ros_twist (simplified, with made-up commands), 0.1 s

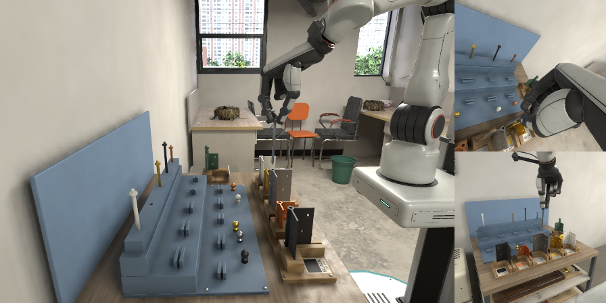R 517 92 242, 5 -5 -100, 71 -70 7, 3, tips 22 54 176, 34 80 178, 9 77 178, -14 61 80, -31 60 72. Base. Camera 675 801 359, -3 -96 -29, -100 4 0

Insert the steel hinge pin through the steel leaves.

twist: {linear: {x: -0.004, y: -0.003, z: -0.032}, angular: {x: 0.00, y: 0.00, z: 0.00}}
gripper: {position: 0.000}
thumb: {thumb_x: 0.000, thumb_y: 0.000, thumb_z: 0.000}
index: {index_x: 0.000, index_y: 0.000, index_z: 0.000}
middle: {middle_x: 0.000, middle_y: 0.000, middle_z: 0.000}
ring: {ring_x: 0.000, ring_y: 0.000, ring_z: 0.000}
little: {little_x: 0.000, little_y: 0.000, little_z: 0.000}
cmd_vel: {linear: {x: 0.000, y: 0.000}, angular: {z: 0.00}}
